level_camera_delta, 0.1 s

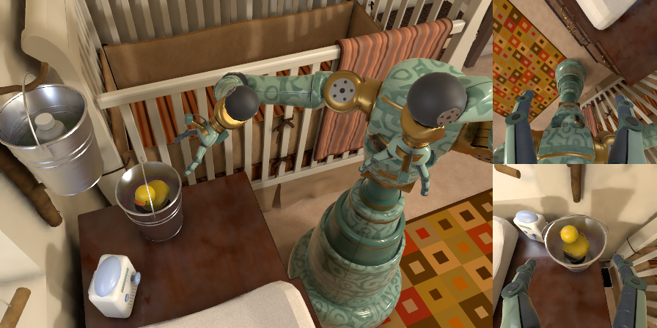R -133 632 511, -73 64 -24, -31 1 95, 82, tips 0 -47 96, 0 46 97. L 235 504 357, 0 100 0, -89 0 46, 83, tips 0 50 96, 0 -49 97. Camera 868, 0 79 61, 100 0 0

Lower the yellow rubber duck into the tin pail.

done
